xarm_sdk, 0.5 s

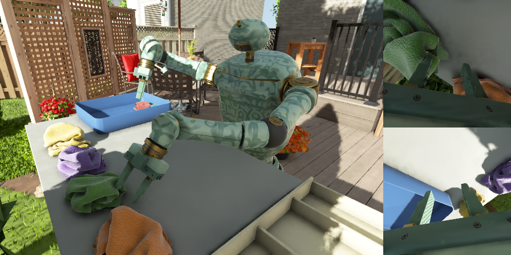R 560 -260 980, 33 0 -94, 54 82 19, 50. L 807 137 838, 62 -7 -78, -30 90 -32, 52. Base. Camera 975 620 1232, -58 -72 -39, -78 62 1
right.set_servo_cartesian([559.8, -260.0, 980.1, 168.9, 15.8, 143.7])
right.set_gripper_position(384)
left.set_servo_cartesian([806.8, 136.8, 837.9, -157.9, 32.8, -149.5])
left.set_gripper_position(402)
base.move(0.0, 0.0, 0.0)

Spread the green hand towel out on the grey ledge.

right.set_servo_cartesian([559.6, -260.1, 980.2, 168.9, 15.9, 143.7])
left.set_servo_cartesian([788.7, 121.2, 882.7, -165.5, 37.9, -161.2])
left.set_gripper_position(501)
base.move(0.0, -0.1, 0.0)
